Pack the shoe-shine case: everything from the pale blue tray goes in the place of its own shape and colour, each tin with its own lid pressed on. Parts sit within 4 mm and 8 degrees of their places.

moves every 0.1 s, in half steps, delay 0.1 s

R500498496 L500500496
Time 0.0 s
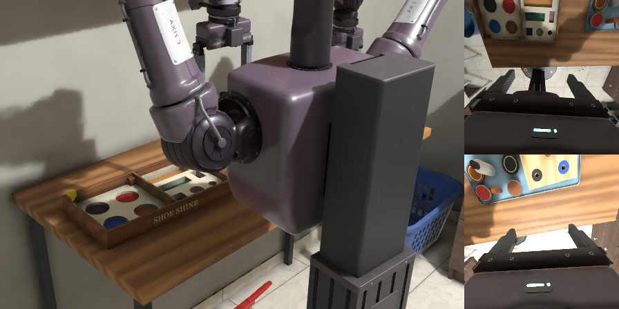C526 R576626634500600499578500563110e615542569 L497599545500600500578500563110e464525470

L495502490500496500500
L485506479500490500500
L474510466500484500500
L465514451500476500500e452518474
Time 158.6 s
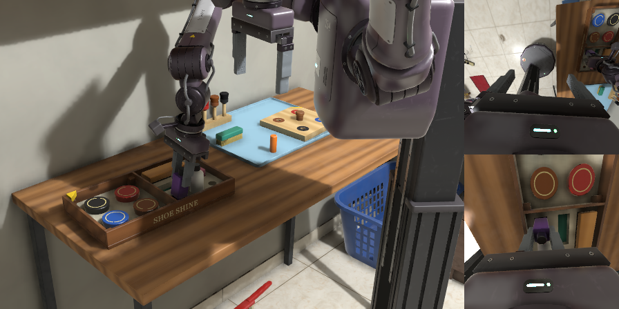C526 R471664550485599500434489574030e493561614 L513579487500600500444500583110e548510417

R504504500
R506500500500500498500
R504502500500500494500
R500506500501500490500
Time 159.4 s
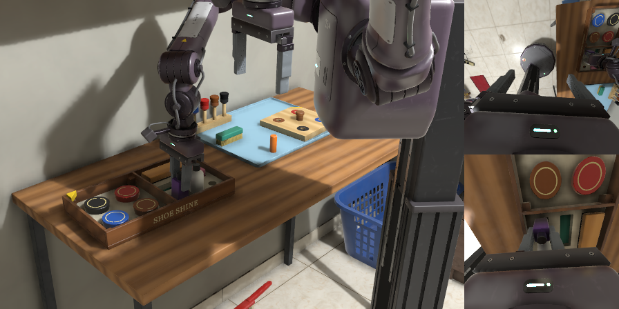C526 R471667550496600500433497574030e492563612 L513579487500600500444500583110e548510417

hold
R502502502
R502502502500500500500
hold
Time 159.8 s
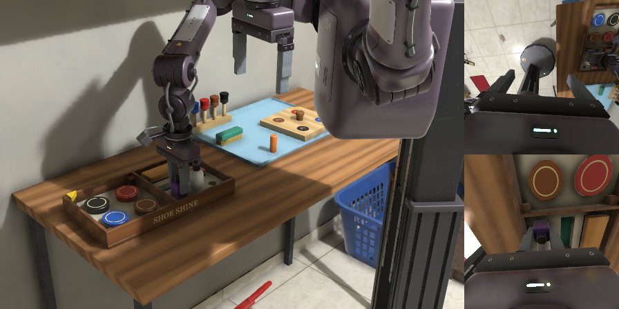C526 R470669550499600500433500574030e492564612 L513579487500600500444500583110e548510417

R502502502500500500510
R502502502500500500507
hold
hold
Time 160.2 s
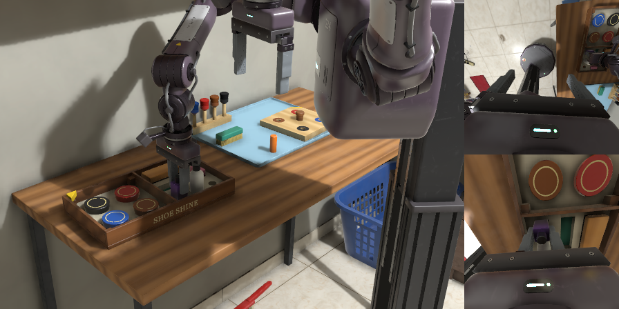C526 R470669550500600500433500574030e492564612 L513579487500600500444500583110e548510417

hold
hold
R502496500
R502482498e500486500
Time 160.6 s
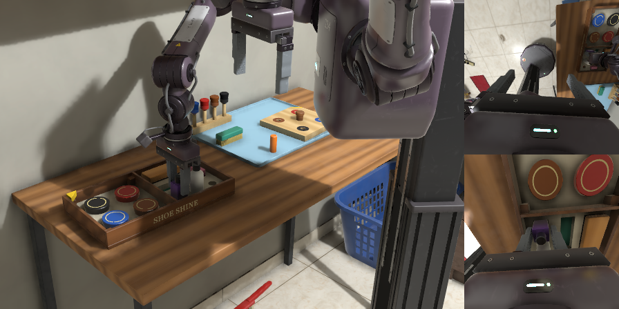C526 R470669550500600500433500574037e492564612 L513579487500600500444500583110e548510417

R502464498e502474504
R504444500
R504432502
R509432517
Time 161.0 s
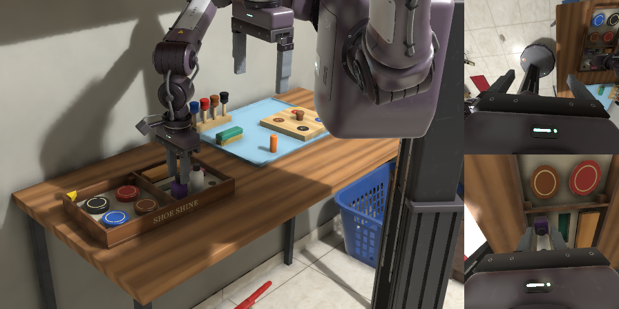C526 R471658550499600500433500574037e493558614 L513579487500600500444500583110e548510417

R514438535
R522466562
R528494584500498500500e553492570
R533508595
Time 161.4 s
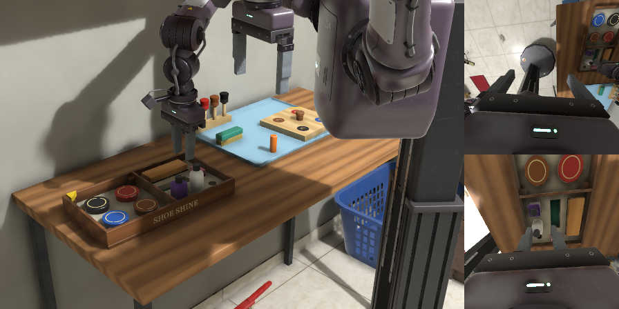C526 R475650563499600500433500574037e502554626 L513579487500600500444500583110e548510417

R533510597500498500500
R533512595
R533512595
R531510595502498500500
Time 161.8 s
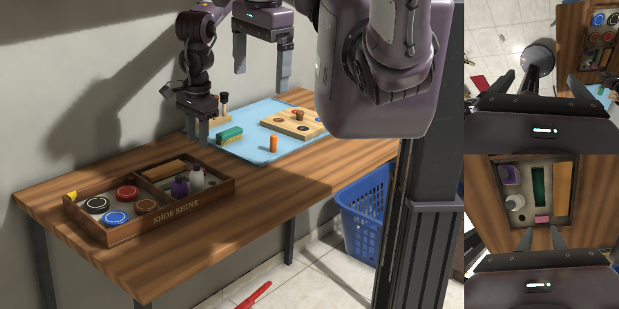C526 R482653585499600499432500573037e520558642 L513579487500600500444500583110e548510417

R531510593
R533510593
R533510593500498500500
R531510593
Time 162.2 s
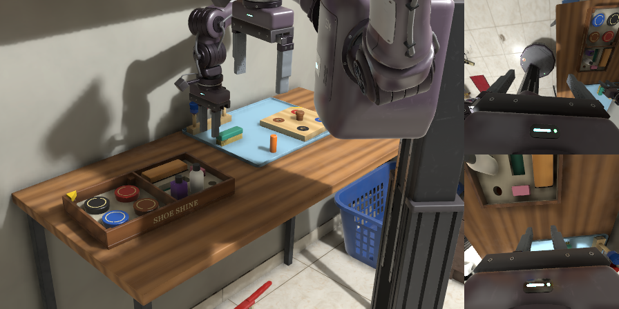C526 R488655606499600499431500572037e542564652 L513579487500600500444500583110e548510417

R531510595502498500500
R531510593
R531510593502498498500
R531514593
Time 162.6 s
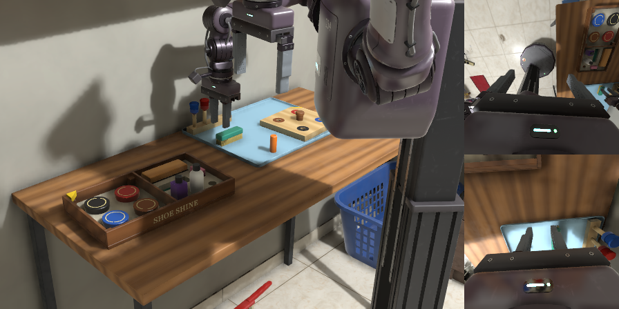C526 R495658628500600500430500571037e560569653 L513579487500600500444500583110e548510417

R530522584500498500500e546502497
R522532562e522490500
R514540535
R505532512
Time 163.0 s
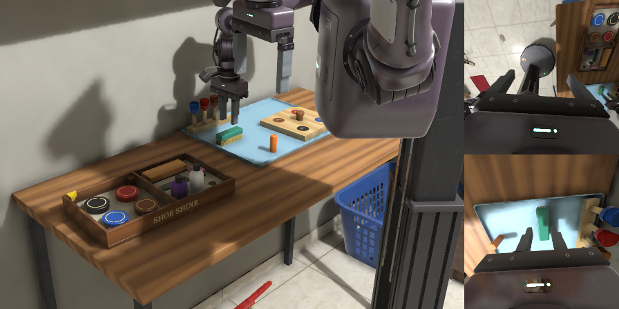C526 R500666642500600499429501571037e567568653 L513579487500600500444500583110e548510417

R502518500
R502508498502500500500
hold
hold
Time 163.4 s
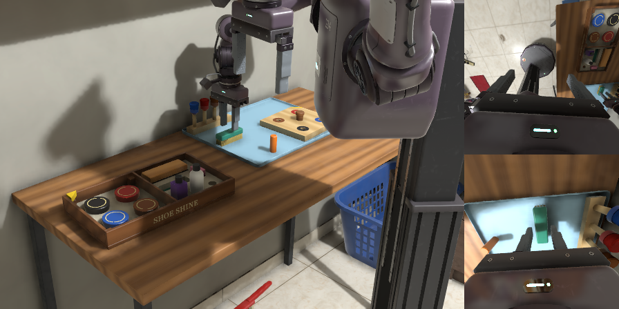C526 R500668642500600500429500570037e566568653 L513579487500600500444500583110e548510417

hold
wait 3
R502498496
hold
R500498496
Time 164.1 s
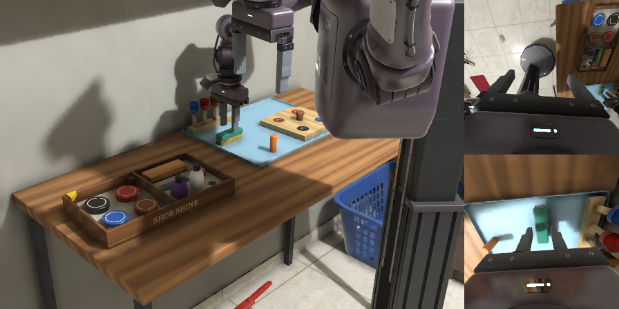C526 R500668642500600500429500570037e566568653 L513579487500600500444500583110e548510418

hold
R502498498
hold
R502502498
R502514500
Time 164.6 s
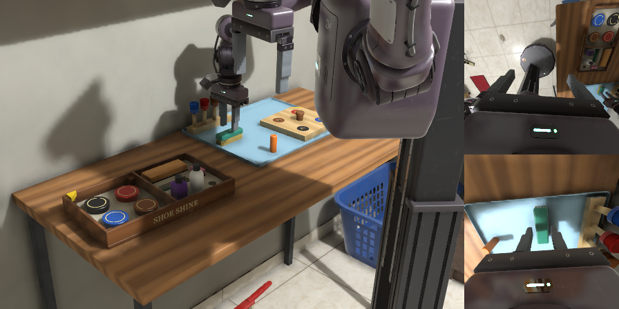C526 R500669642500600500429500570037e565568653 L513579487500600500444500583110e548510418

R502522500
R502522498
R502516498
R502510498500502502500
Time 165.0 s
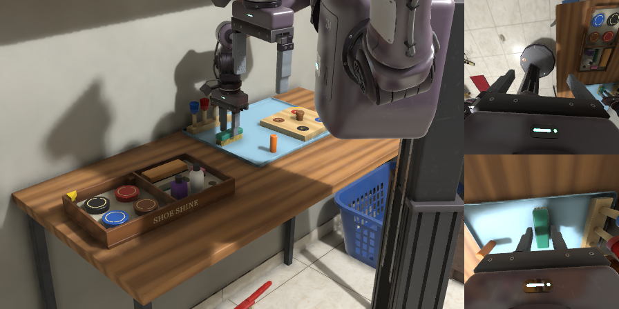C526 R499674642500600500429500570037e563568653 L513579487500600500444500583110e548510418

R502504498
R502500498500500500500
hold
hold
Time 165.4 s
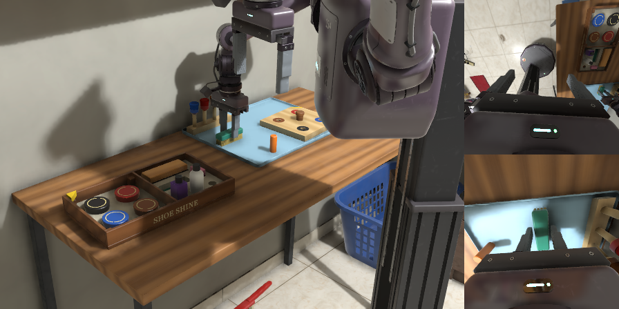C526 R500674642500600500429500571037e563568653 L513579487500600500444500583110e548510417

R502498498500500500463
hold
hold
hold
hold
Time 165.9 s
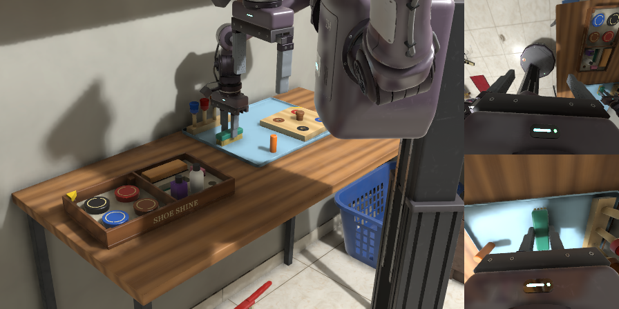C526 R500674642500600500429500571028e563568653 L513579487500600500444500583110e548510417

hold
R502488498
R502472498
R497460492
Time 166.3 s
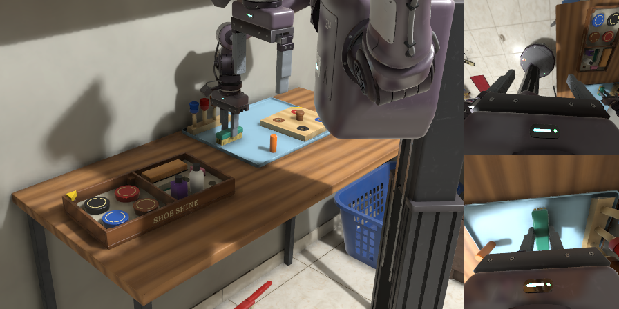C526 R500672642500600500429500571028e564568653 L513579487500600500444500583110e548510418

R491454479
R483460457
R471472430500502500500
R462480415
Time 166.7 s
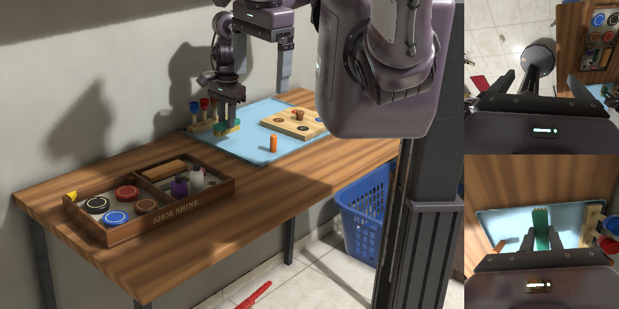C526 R496664633500600500430500571028e561567654 L513579487500600500444500583110e548510417

R460482411
R462482411500502500500
R464482409
R462484409e409488481
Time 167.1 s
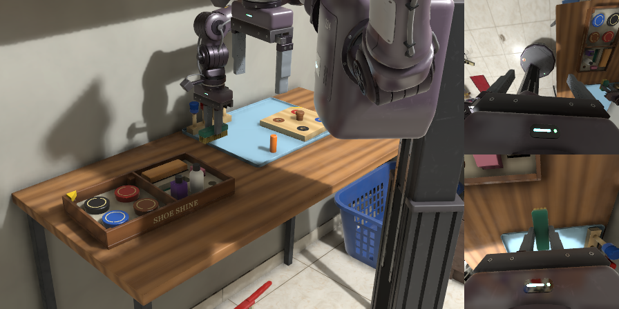C526 R486660613500600500431500572028e543566652 L513579487500600500444500583110e548510418

R462486409500502500500e406484473 Le496496500
R460488411e408488465
R460490411e411492459
R460488411e413490452
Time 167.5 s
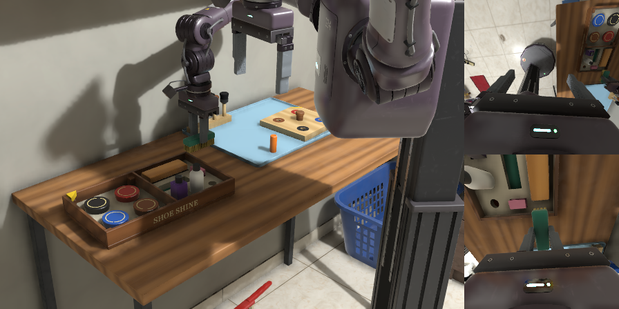C526 R477658593500600501432500573028e523564644 L513579487500600500444500583110e548510417

R462488409498502502500e418492444
R462490411
R464494413500502500500
R469506426
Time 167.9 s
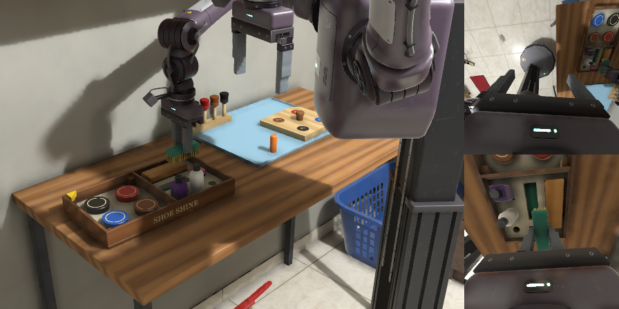C526 R469656573500600500433500574028e506563631 L513579487500600500444500583110e548510418

R480524450
R490530475
R497522492
R502510500
